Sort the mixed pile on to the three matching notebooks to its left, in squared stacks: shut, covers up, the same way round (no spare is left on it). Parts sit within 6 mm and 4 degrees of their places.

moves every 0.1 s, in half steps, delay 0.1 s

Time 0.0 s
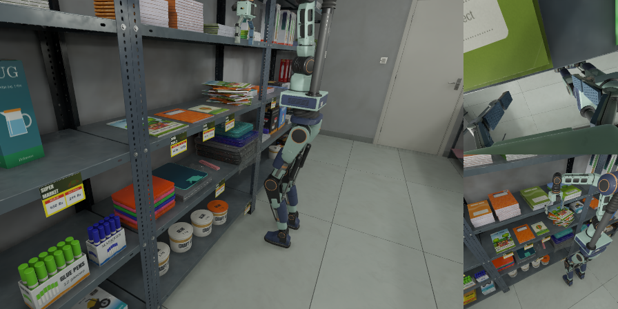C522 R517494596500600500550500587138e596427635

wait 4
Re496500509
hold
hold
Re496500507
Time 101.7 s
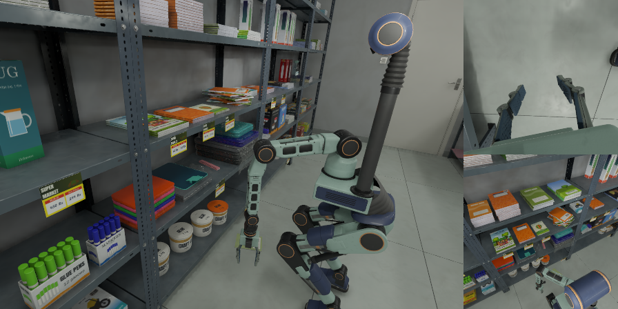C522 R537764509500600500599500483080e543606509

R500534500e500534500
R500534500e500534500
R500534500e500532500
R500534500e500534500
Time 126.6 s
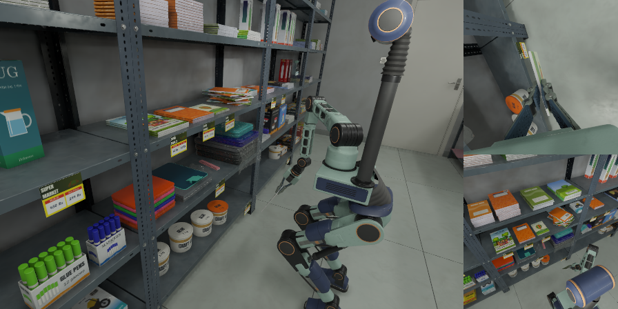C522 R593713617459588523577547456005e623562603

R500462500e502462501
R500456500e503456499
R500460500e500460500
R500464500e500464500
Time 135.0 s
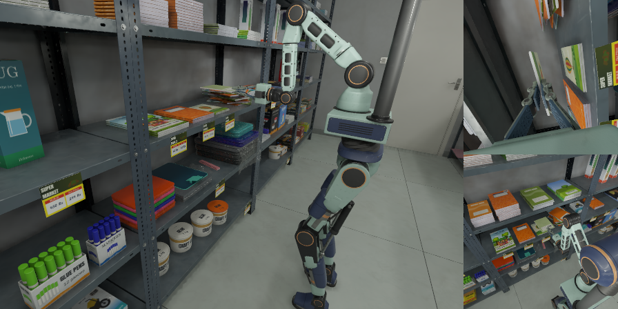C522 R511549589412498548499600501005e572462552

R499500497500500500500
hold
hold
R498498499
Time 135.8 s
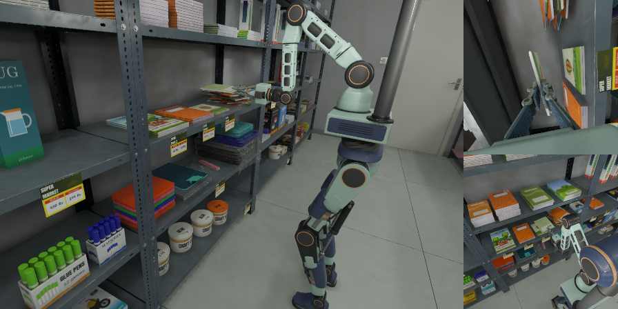C522 R511549589412498547509597521005e569462549

R500500500588502451500e465508441
R502502501590502452500
R500502500589504453500
R500500500590504452500
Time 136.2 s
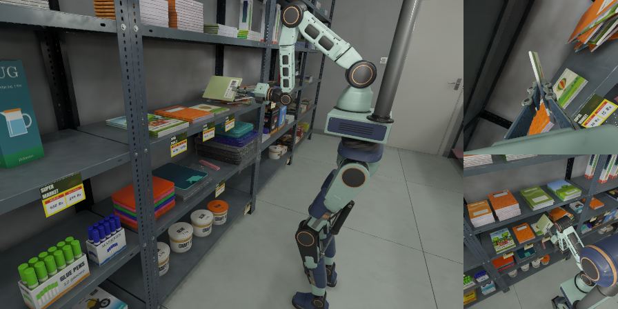C522 R511549589412498547542544579005e562465537

R500500500590502452500e469522431
R502502501590502452500
R502502501590504452500
R502500501589504453500e471538425
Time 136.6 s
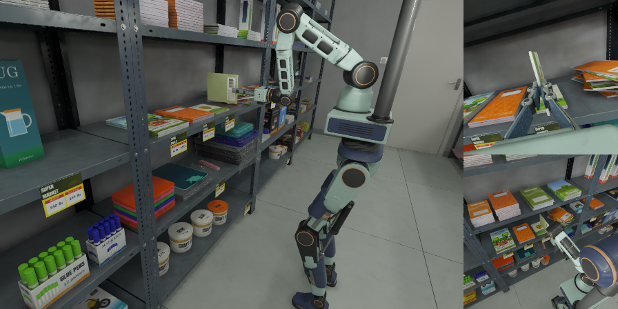C522 R511549589412499547546477586005e556470522

R501500498589502453500
R500502500589502453500
R502502501590504452500
R502500501590504452500e483566417
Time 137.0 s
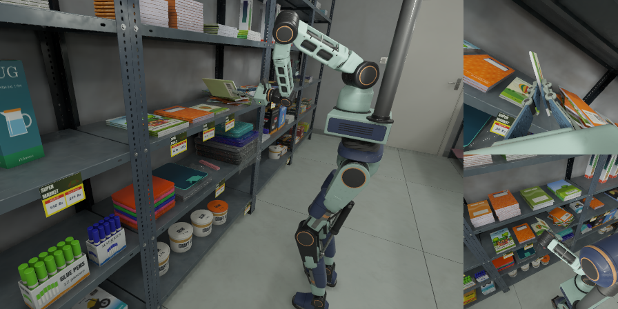C522 R511549589412499547526415545005e550482505

R502500501589502453500
R500524500568502463500
R497566501533502483500
R496596499
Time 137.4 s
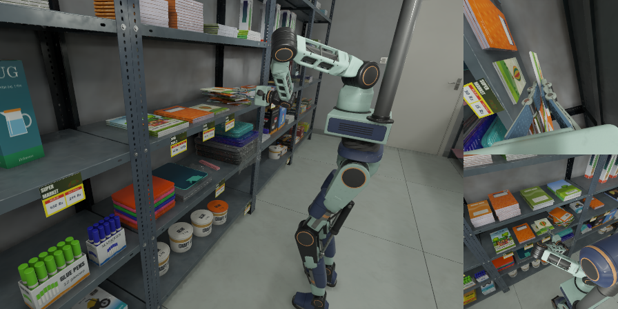C522 R510555589412498548502400499005e547499494

R497606501
R499592497
R501572498
R500546500499500497519
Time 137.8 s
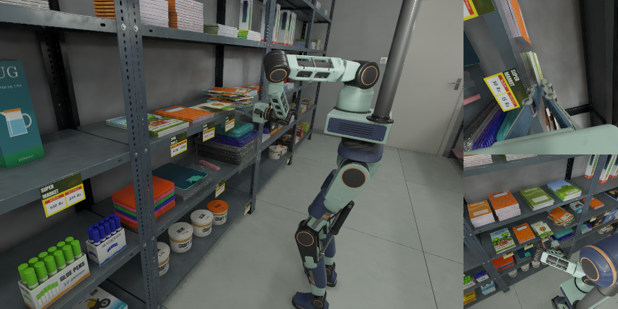C522 R510577589412498548502400499005e544516499

R498518499
hold
hold
hold
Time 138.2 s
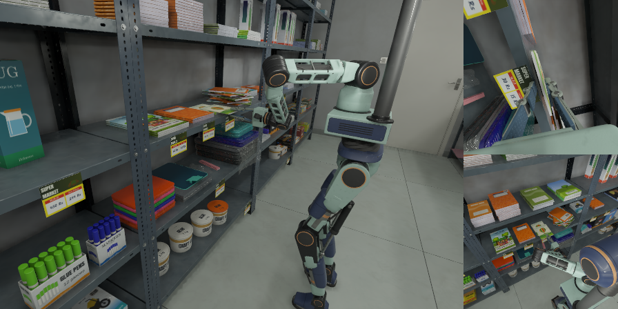C522 R510578589412498548501400499024e544517499

hold
R522500488
R560500468498500499500
R565500464477500509500
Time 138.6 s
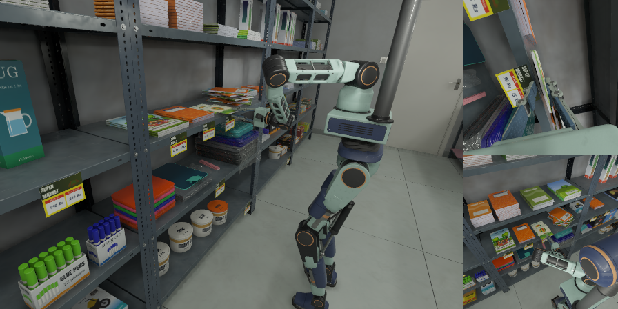C522 R516578586412499548501400500024e544518498

R533498479441500531500
R504500498417500545500
R496498502410500553500
R497498501408500554500
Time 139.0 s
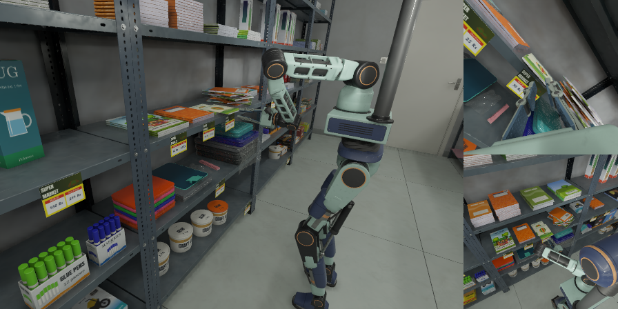C522 R520578583413500549533426558024e543508511

R497498501408498552500
R497498501408498552500
R499496502408498552500e517466586
R499498502408498552500
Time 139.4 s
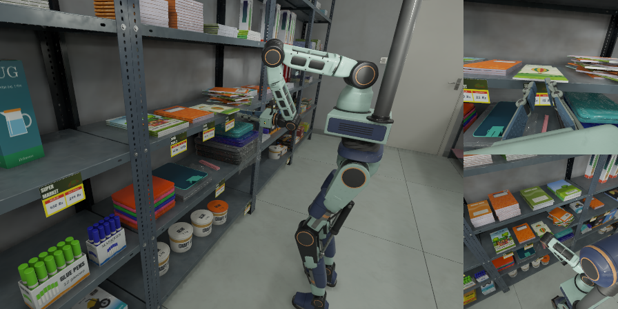C522 R520578583413500548548486587024e546499530

R499498502408498552500
R499498502409498550500
R497498501409498550500
R498498499409498550500
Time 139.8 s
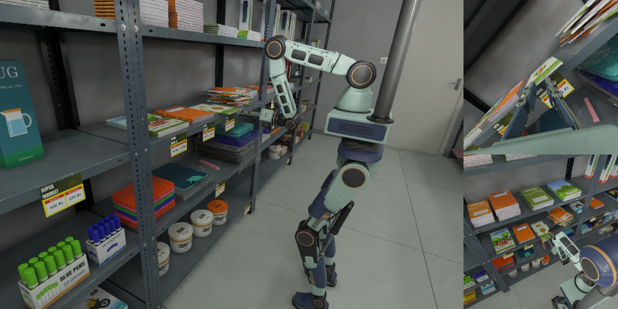C522 R520578583413500549538562569024e553494550

R500498500408498552500e541494575
R499496502422500537500
R493490500443500513500
R490482501459500497500
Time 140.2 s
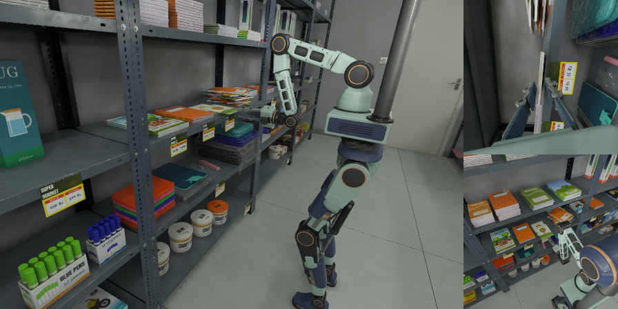C522 R520577583413505549517596521024e561488562

R491482499464502493500
R493482500464502493500
R492482502463504490500
R494486501472504491500
